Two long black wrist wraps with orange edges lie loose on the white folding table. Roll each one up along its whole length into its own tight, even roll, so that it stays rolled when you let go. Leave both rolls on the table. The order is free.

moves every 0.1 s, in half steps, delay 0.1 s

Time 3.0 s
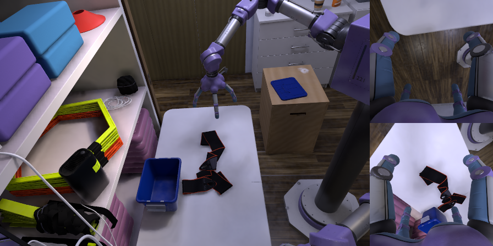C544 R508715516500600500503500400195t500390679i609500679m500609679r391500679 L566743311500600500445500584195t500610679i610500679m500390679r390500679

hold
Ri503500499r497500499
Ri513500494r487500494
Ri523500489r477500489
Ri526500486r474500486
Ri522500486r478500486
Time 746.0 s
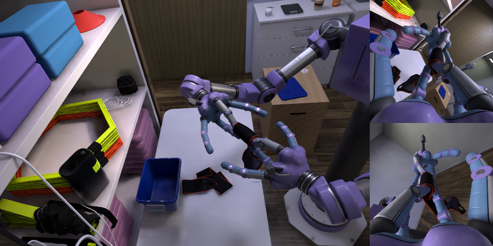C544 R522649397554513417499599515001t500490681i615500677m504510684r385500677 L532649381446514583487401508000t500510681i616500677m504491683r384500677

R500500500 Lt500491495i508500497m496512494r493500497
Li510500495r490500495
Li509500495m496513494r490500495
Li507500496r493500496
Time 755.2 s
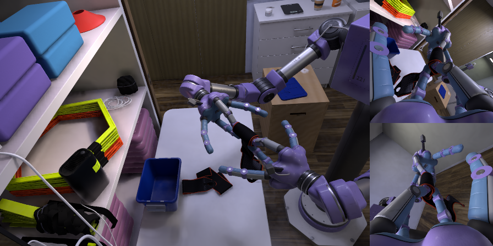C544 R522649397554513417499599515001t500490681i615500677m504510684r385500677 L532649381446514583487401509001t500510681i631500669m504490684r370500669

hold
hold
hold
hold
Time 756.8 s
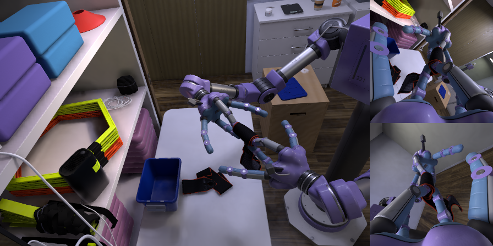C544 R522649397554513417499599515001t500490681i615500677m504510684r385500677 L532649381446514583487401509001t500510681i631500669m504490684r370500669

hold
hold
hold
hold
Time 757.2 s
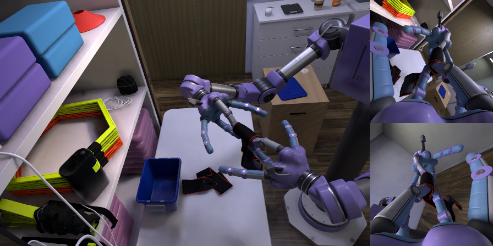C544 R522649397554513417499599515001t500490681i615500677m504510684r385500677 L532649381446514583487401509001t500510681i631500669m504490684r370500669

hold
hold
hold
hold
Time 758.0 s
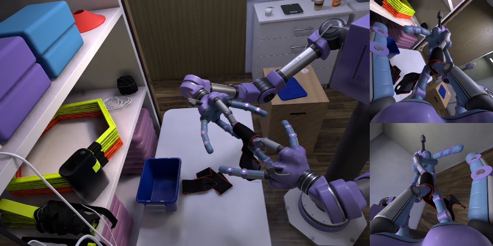C544 R522649397554513417499599515001t500490681i615500677m504510684r385500677 L532649381446514583487401509001t500510681i631500669m504490684r370500669

hold
Rt500512493i501500500
R498500500t500506495i509500496m496488494r491500495
Rt500495498i517500491m496503498r483500491
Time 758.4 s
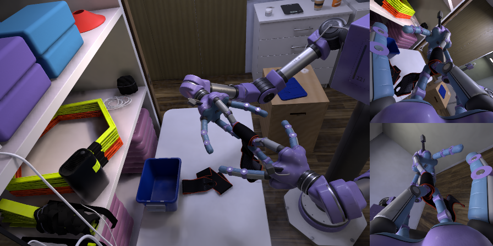C544 R522649397554513417499599515001t500490681i616500677m504510684r384500677 L532649381446514583487401509001t500510681i631500669m504490684r370500669

R500500500498500502500t500490498i527500483m496511496r477500487
R500500496489496519500t500489498i522500484m496517498r480500487
R495500492477494538500t500490499i513500490m498517498r486500489
R491496489462490557500i505500496m500507499r492500493
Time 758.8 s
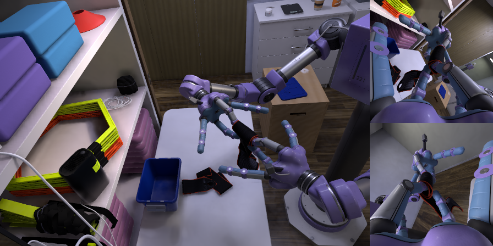C544 R521649397554514417489599509021t500480678i642500662m500520680r360500663 L532649381446514583487401509001t500510681i631500669m504490684r370500669

R487494489453488570500t500496500i505500496m500500499
R485490489452486580500t500498500m501497500r495500496
R485488489455484590500t500499500
R489482489455482594500t500501501
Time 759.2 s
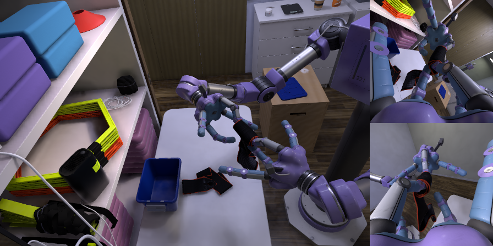C544 R518648394554515417441577476029t500475678i646500658m500523679r356500659 L532649381446514583487401509001t500510681i631500669m504490684r370500669

R493480491453482590500r499500499
R495480492451480586500t500502501
R498480496448478584500t500502500
R502480496446478582500
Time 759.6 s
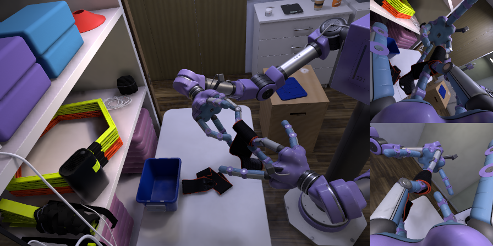C544 R517644393553522418415513448026t500476679i646500657m500522679r354500657 L532649381446514583487401509001t500510681i631500669m504490684r370500669

R506480500444480581500t500502500
R508482501444480577500
R508486505442482573500
R509490507439484571500t500501499
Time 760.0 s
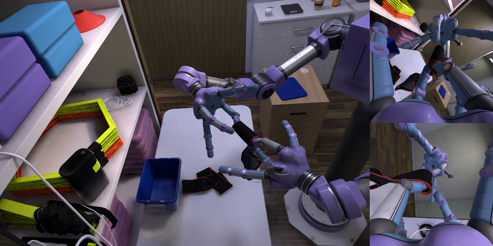C544 R518640392553520418432452444025t500478679i646500657m500522679r354500657 L532649381446514583487401508001t500510681i631500669m504490684r370500669

R513492509440486573500
R515492509442486577500t500501499
R517494509444486581500
R517498511446486582500
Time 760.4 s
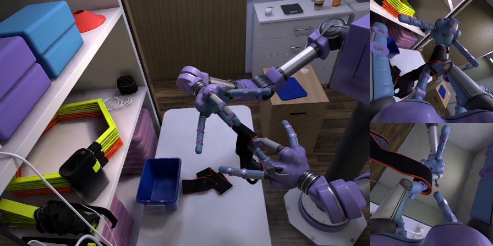C544 R521638394553513417486404476024t500478679i646500657m500522679r354500657 L532649381446514583487401508001t500510681i631500669m504490684r370500669

R517500513446486584500
R517504513446486584500
R515510511446484584500
R515510509451482590500
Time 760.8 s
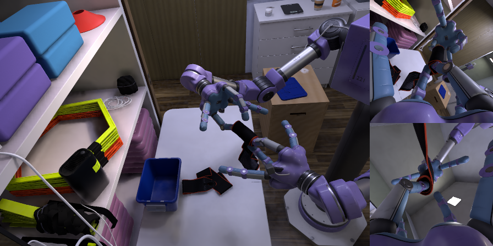C544 R525638397553514417547413515024t500479679i646500657m500522679r354500657 L532649381446514583487401508001t500510681i631500669m504490684r370500669

R513512507456480598500
R509514507455480594500
R504516506452480584500
R500518506455480572500
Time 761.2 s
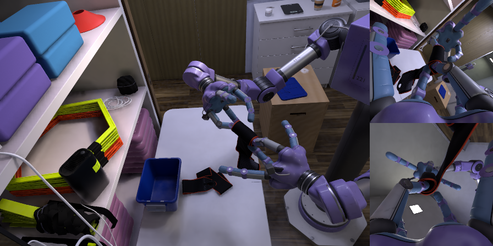C544 R527641398553522418582463543024t500479679i646500657m500522679r354500657 L532649381446514583487401508001t500510681i631500669m504490684r370500669

R500514504462484557500
R500510500473488540500t500504500m500494499
R498506500487494519500m500494500
Rt500504501m500494500
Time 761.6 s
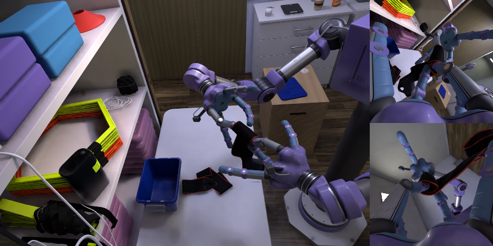C544 R527644399553522418581514557022t500480678i646500657m500521679r354500657 L532649381446514583487401509001t500510681i631500669m504490684r370500669

Rt500504501m500495500
Rt500505500m500494499
Rt500506500m500494500
Rt500506500m500494500
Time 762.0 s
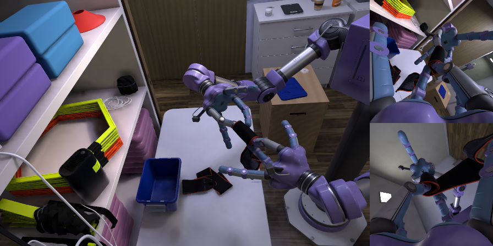C544 R527644399553522418581516557008t500486679i646500657m500513679r354500657 L532649381446514583487401509001t500510681i631500669m504490684r370500669

Rt500505500m500494500
Rt500507499m499492501
Rt500508499m499491499
Rm499492497
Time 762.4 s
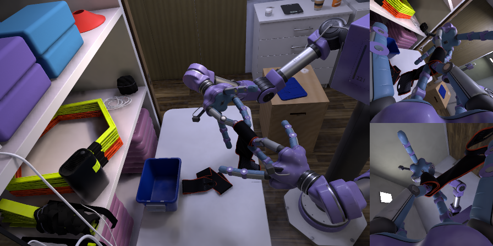C544 R527644399553522418581516557003t500489681i646500657m500512683r354500657 L532649381446514583487401509001t500510681i631500669m504490684r370500669

Rt500509495i498500502m500485494r503500502
Rt500512492i493500506m500479490r507500506
Rm500478490r508500506
Rt500513493i492500506m500479490r508500506
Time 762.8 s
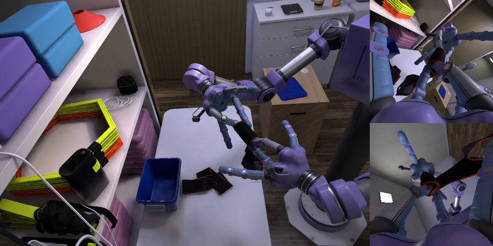C544 R527644399553522418581516557001t500489682i643500661m500510684r358500661 L532649381446514583487401509001t500510681i631500669m504490684r370500669

Ri492500506r508500506
R498502500i492500506r508500505
Ri492500505r508500505
R496502500i492500505r508500505
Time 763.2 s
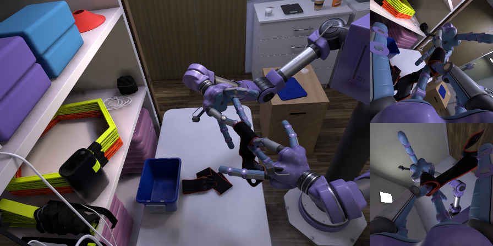C544 R526644399553522418581516557001t500490682i633500668m500510684r368500668 L532649381446514583487401509001t500510681i631500669m504490684r370500669

R496500498i492500505r508500505
R496500498i492500505r508500505
Ri492500504r509500504
R498498500r508500504
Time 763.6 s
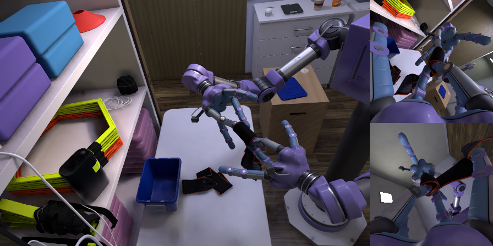C544 R526644399553522418581516557001t500490682i624500674m500510684r377500674 L532649381446514583487401509001t500510681i631500669m504490684r370500669

hold
Ri496500502
hold
hold
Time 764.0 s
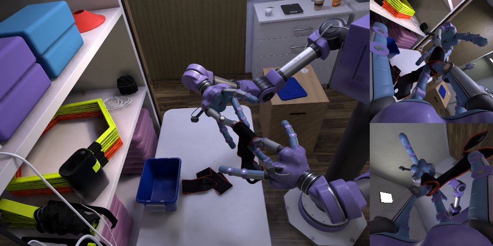C544 R525644399553522418581516557001t500490682i618500676m500510684r384500677 L532649381446514583487401509001t500510681i631500669m504490684r370500669

hold
hold
hold
hold
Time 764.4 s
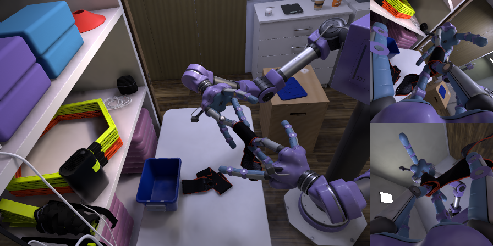C544 R525644399553522418581516557001t500490682i616500677m500510684r384500677 L532649381446514583487401509001t500510681i631500669m504490684r370500669

hold
hold
hold
hold
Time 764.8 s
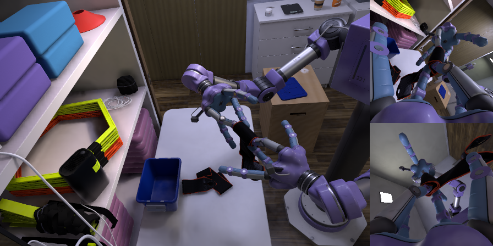C544 R525644399553522418581516557001t500490682i616500677m500510684r384500677 L532649381446514583487401509001t500510681i631500669m504490684r370500669

hold
hold
hold
hold
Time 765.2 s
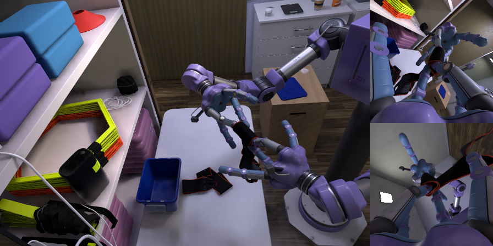C544 R525644399553522418581516557001t500490682i616500677m500510684r384500677 L532649381446514583487401509001t500510681i631500669m504490684r370500669

hold
hold
hold
hold
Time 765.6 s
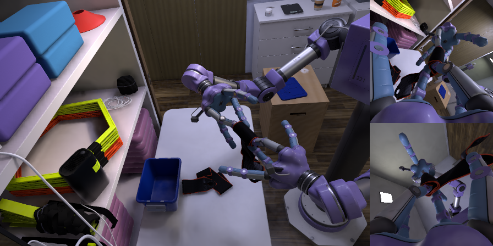C544 R525644399553522418581516557001t500490682i616500677m500510684r384500677 L532649381446514583487401509001t500510681i631500669m504490684r370500669

hold
hold
hold
hold
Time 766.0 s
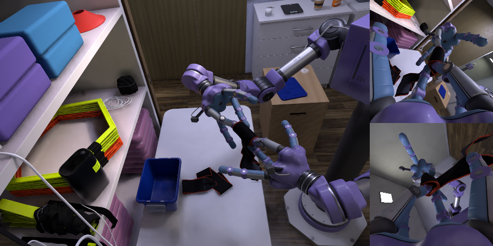C544 R525644399553522418581516557001t500490682i616500677m500510684r384500677 L532649381446514583487401509001t500510681i631500669m504490684r370500669

hold
hold
hold
hold
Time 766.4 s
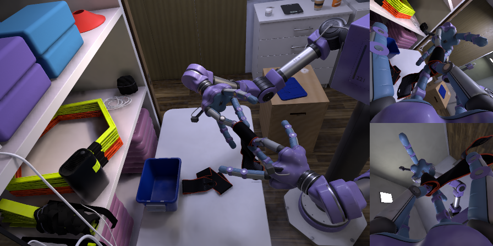C544 R525644399553522418581516557001t500490682i616500677m500510684r384500677 L532649381446514583487401509001t500510681i631500669m504490684r370500669

hold
hold
hold
hold
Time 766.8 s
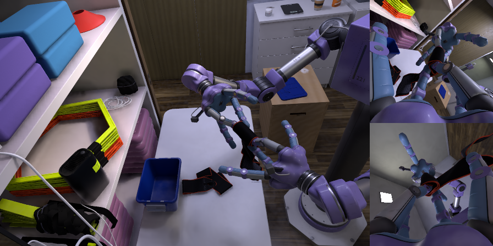C544 R525644399553522418581516557001t500490682i616500677m500510684r384500677 L532649381446514583487401509001t500510681i631500669m504490684r370500669

hold
hold
hold
hold
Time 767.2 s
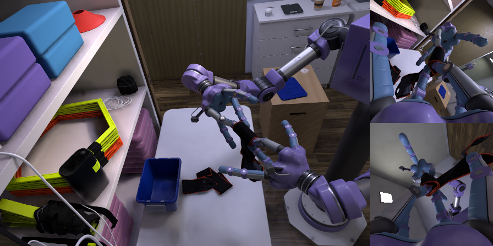C544 R525644399553522418581516557001t500490682i616500677m500510684r384500677 L532649381446514583487401509001t500510681i631500669m504490684r370500669

hold
hold
hold
hold
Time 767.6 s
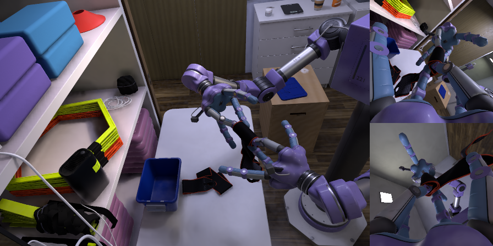C544 R525644399553522418581516557001t500490682i616500677m500510684r384500677 L532649381446514583487401509001t500510681i631500669m504490684r370500669

hold
hold
hold
hold
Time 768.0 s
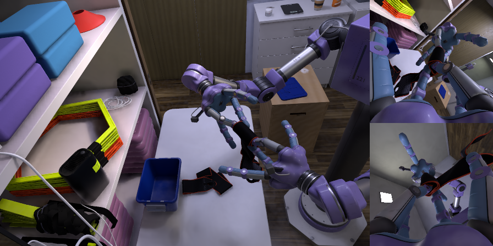C544 R525644399553522418581516557001t500490682i616500677m500510684r384500677 L532649381446514583487401509001t500510681i631500669m504490684r370500669

hold
hold
hold
hold
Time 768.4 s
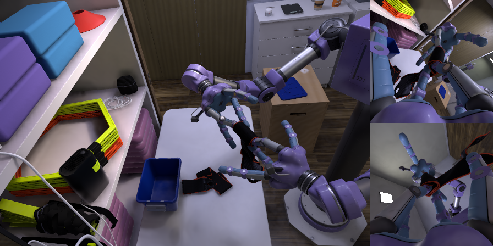C544 R525644399553522418581516557001t500490682i616500677m500510684r384500677 L532649381446514583487401509001t500510681i631500669m504490684r370500669

hold
hold
hold
hold
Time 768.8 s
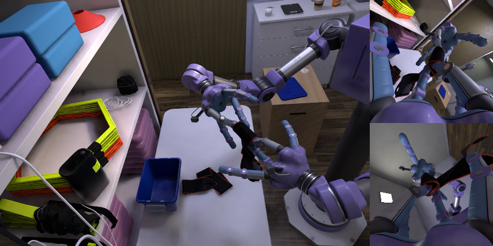C544 R525644399553522418581516557001t500490682i616500677m500510684r384500677 L532649381446514583487401509001t500510681i631500669m504490684r370500669

hold
hold
hold
hold
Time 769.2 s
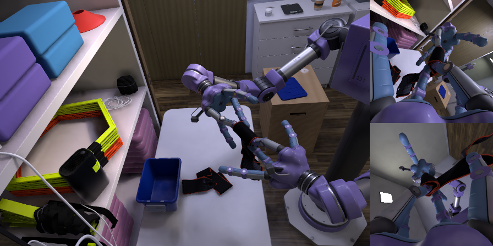C544 R525644399553522418581516557001t500490682i616500677m500510684r384500677 L532649381446514583487401509001t500510681i631500669m504490684r370500669

hold
hold
hold
hold
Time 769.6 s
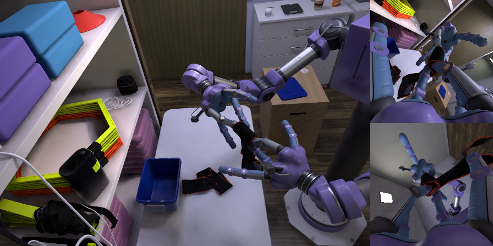C544 R525644399553522418581516557001t500490682i616500677m500510684r384500677 L532649381446514583487401509001t500510681i631500669m504490684r370500669

hold
hold
hold
hold
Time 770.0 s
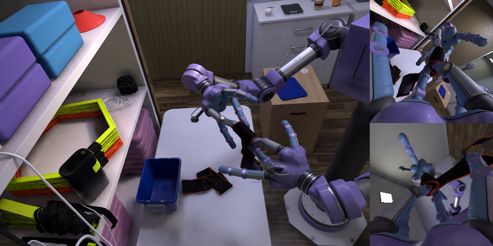C544 R525644399553522418581516557001t500490682i616500677m500510684r384500677 L532649381446514583487401509001t500510681i631500669m504490684r370500669

hold
hold
hold
hold
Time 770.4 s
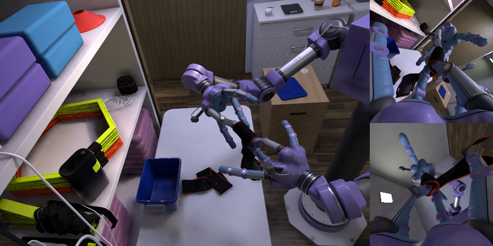C544 R525644399553522418581516557001t500490682i616500677m500510684r384500677 L532649381446514583487401509001t500510681i631500669m504490684r370500669

hold
hold
hold
hold
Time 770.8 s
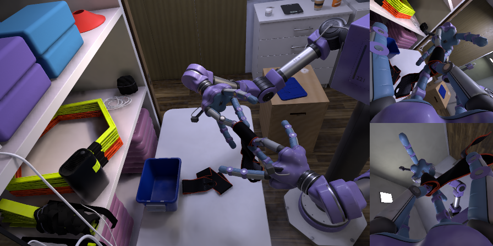C544 R525644399553522418581516557001t500490682i616500677m500510684r384500677 L532649381446514583487401509001t500510681i631500669m504490684r370500669

hold
hold
hold
hold
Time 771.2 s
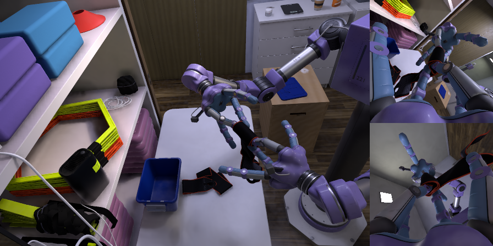C544 R525644399553522418581516557001t500490682i616500677m500510684r384500677 L532649381446514583487401509001t500510681i631500669m504490684r370500669

hold
hold
hold
hold
